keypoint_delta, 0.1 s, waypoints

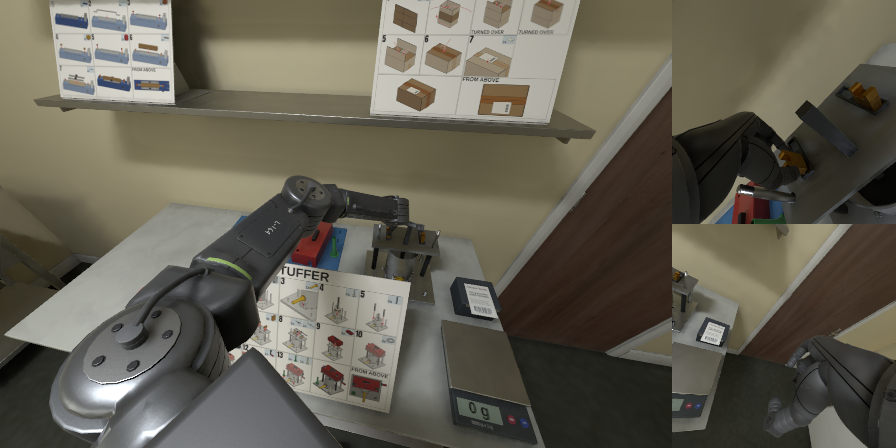R 491 262 75, -1 100 -1, 65 1 76, 29, tips 13 10 91, 13 68 91, 6 36 62, -8 34 55, -18 33 50. L 189 549 608, -5 99 12, -23 10 -97, 10, tips 12 -23 104, 13 -54 105, 6 -37 53, -9 -36 47, -18 -35 43. Base. Head 41 40. Camera 758, 0 65 76, 100 0 0

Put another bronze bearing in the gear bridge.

R501501501497499496503499503t499500500i500500500m500500500r500500498l500500500 L522509484470493534466492513t501484496i502514496m500500500r500500500l501501501 B501500500 E500500
